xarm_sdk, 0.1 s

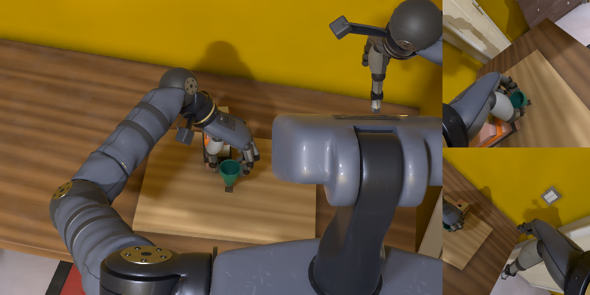R 555 -103 1166, 0 0 -100, 100 -1 0, 96, tips 15 -12 123, 21 106 124, 4 106 125, -13 107 122, -28 104 102. L 604 126 880, 0 0 -100, 0 100 0, 36, tips 15 -21 124, 21 -72 126, 4 -72 125, -12 -65 122, -28 -67 110. Base. Camera -407 141 1961, 70 0 -71, 4 -100 4
right.set_servo_cartesian([554.6, -103.1, 1165.6, -180.0, 0.2, 89.6])
right.set_gripper_position(850)
right.move_thumb(14.9, -12.1, 123.1)
right.move_index(21.1, 105.6, 124.2)
right.move_middle(3.9, 106.3, 125.3)
right.move_ring(-12.6, 106.7, 121.6)
right.move_little(-28.2, 104.4, 102.2)
left.set_servo_cartesian([603.8, 126.0, 880.4, 179.9, 0.2, -179.8])
left.set_gripper_position(317)
left.move_thumb(15.0, -21.3, 124.1)
left.move_index(21.1, -71.8, 125.6)
left.move_middle(3.9, -72.3, 125.5)
left.move_ring(-12.3, -65.2, 121.8)
left.move_little(-27.5, -67.2, 109.5)
base.move(0.0, 0.0, 0.0)

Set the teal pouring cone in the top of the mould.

right.set_servo_cartesian([554.5, -103.2, 1165.7, -180.0, 0.1, 89.6])
left.set_servo_cartesian([612.6, 128.4, 926.6, 179.9, 0.1, -177.3])
left.set_gripper_position(185)
left.move_thumb(17.0, -42.3, 119.1)
left.move_index(20.1, -57.8, 122.6)
left.move_middle(3.9, -63.3, 123.5)
left.move_ring(-12.3, -65.0, 121.8)
left.move_little(-27.4, -67.0, 109.5)
